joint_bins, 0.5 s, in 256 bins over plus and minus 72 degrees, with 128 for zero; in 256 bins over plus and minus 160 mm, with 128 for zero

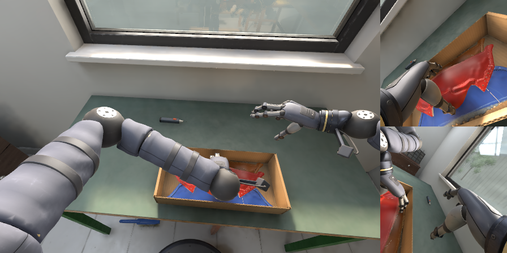R joints 42 79 -58 106 155 -35 -87, 489 -251 991, 27 51 -82, 38 72 57, 96, tips 15 -12 123, 24 106 124, 6 106 125, -10 40 66, -21 39 59. L joints 73 -1 -112 106 32 -88 114, 385 -105 828, 0 0 -100, -100 9 0, 96, tips 11 14 122, 20 -111 122, 4 -109 122, -12 -103 121, -28 -96 107. Torso joints 715. Base. Head 0 50. Camera 127 0 1422, 64 0 -77, 0 -100 0

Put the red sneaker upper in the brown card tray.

128 128 128 128 128 128 128 255 128 128 128 128 128 128 128 128 128 128 128 128 128 128 128 134 129 135 135 135 123 125 255 131 118 132 129 133 130 128 138 133 128 130 129 128 126 127 128 128 128 128 128 128
